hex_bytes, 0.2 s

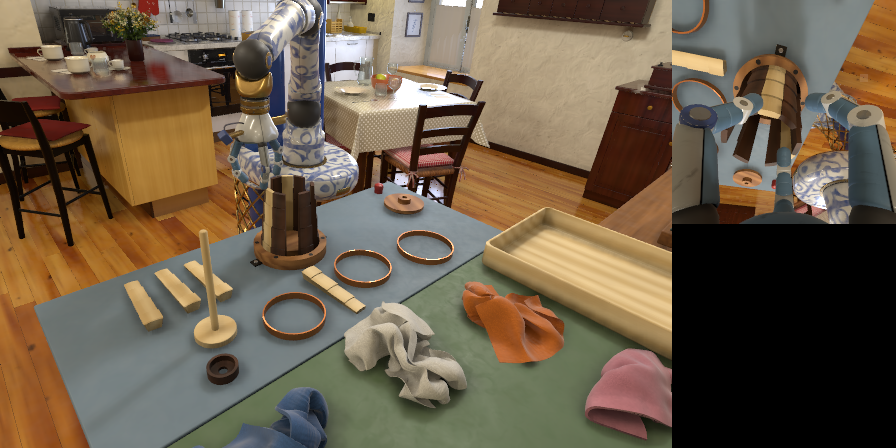R -158 385 891, 0 100 0, -44 0 90, 66, tips 0 -32 147, 28 16 147, -50 29 147. Base. Camera 598, 2 49 87, 100 -4 0

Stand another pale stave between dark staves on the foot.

8C288E8007E27E640F8A9800800800800800800800800800800800800
